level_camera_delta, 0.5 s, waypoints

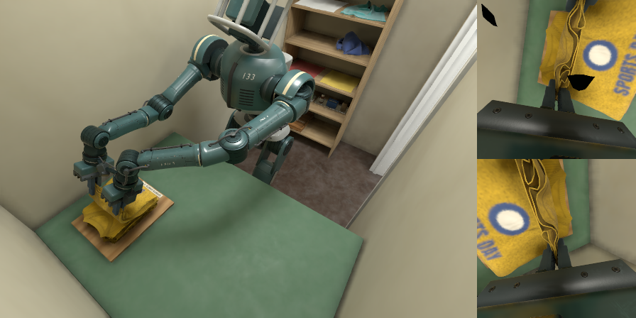R -480 716 502, -25 91 -32, -52 -40 -75, 7. L -373 716 426, -38 90 -20, 53 39 75, 7. Base. Camera 1633, 2 73 68, 100 -3 0

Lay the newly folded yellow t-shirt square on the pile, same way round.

R495510494499500501497 L495510494499500501497 B500500500
